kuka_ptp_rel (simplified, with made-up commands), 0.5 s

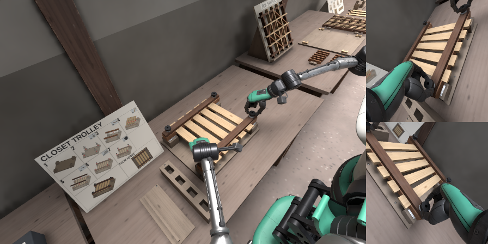R joints 124 56 -102 121 74 -60 50, 526 -107 134, 0 1 -100, 92 38 1, 13, tips 14 27 124, 15 66 126, 7 44 63, -10 42 57, -22 41 51. L joints 128 74 -107 114 97 -56 2, 530 232 134, -2 0 -100, -79 62 1, 13, tips 16 -28 124, 15 -67 125, 7 -45 63, -10 -41 57, -22 -40 52. Torso joints 139. Base. Camera 277 510 758, 54 -41 -73, -69 -72 -10

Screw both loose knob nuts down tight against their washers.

R: PTP_REL {A1 0.82, A2 -18.63, A3 -0.42, A4 -6.54, A5 -1.89, A6 -33.81, A7 58.62}
R: GRIP(0.0)
R: SET_ring({ring_x -0.9, ring_y 1.6, ring_z -1.1})
L: PTP_REL {A1 -9.50, A2 -14.19, A3 6.97, A4 -25.48, A5 31.53, A6 -24.43, A7 -68.50}
L: GRIP(0.0)
L: SET_ring({ring_x -0.5, ring_y -2.3, ring_z -1.0})
